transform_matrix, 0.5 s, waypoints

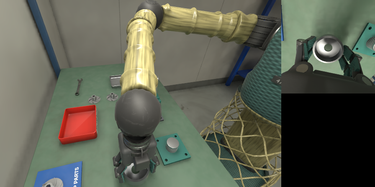R 787 -10 820, -1 0 -100, -99 15 1, 80. Camera 869 151 1234, -37 -70 -61, -90 43 5
matrix: -0.149 -0.989 -0.006 0.787 -0.989 0.149 0.001 -0.010 0.000 0.006 -1.000 0.820; gripper: 0.080

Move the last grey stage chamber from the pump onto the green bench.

matrix: -0.149 -0.989 -0.002 0.786 -0.989 0.149 0.001 -0.012 0.000 0.002 -1.000 0.783; gripper: 0.070
